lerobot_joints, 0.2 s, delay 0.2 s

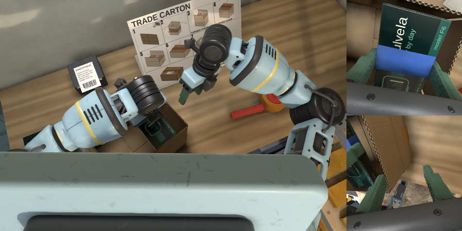R joints 98 52 -64 101 103 -99 32, 469 -245 245, -10 30 -95, 30 -90 -32, 60. L joints 114 -5 -88 78 84 -94 99, 471 -98 215, 15 5 -99, 29 -96 0, 80. Torso joints 461. Base. Camera 181 -77 967, 32 -12 -94, -38 -93 -1
{"right_j1.pos": 98.3, "right_j2.pos": 52.4, "right_j3.pos": -63.6, "right_j4.pos": 101.0, "right_j5.pos": 103.0, "right_j6.pos": -99.0, "right_j7.pos": 32.2, "right_grip.pos": 54, "left_j1.pos": 113.7, "left_j2.pos": -4.9, "left_j3.pos": -87.6, "left_j4.pos": 78.0, "left_j5.pos": 84.5, "left_j6.pos": -94.4, "left_j7.pos": 99.2, "left_grip.pos": 73, "t1.pos": 461.0, "forward.pos": 0.0, "left.pos": 0.0, "turn_left.pos": 0.0}

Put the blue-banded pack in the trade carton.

{"right_j1.pos": 98.1, "right_j2.pos": 52.4, "right_j3.pos": -63.7, "right_j4.pos": 101.0, "right_j5.pos": 102.9, "right_j6.pos": -98.9, "right_j7.pos": 32.1, "right_grip.pos": 54, "left_j1.pos": 104.9, "left_j2.pos": -4.6, "left_j3.pos": -90.9, "left_j4.pos": 72.2, "left_j5.pos": 85.2, "left_j6.pos": -88.0, "left_j7.pos": 93.7, "left_grip.pos": 60, "t1.pos": 461.8, "forward.pos": 0.0, "left.pos": -0.1, "turn_left.pos": 0.0}
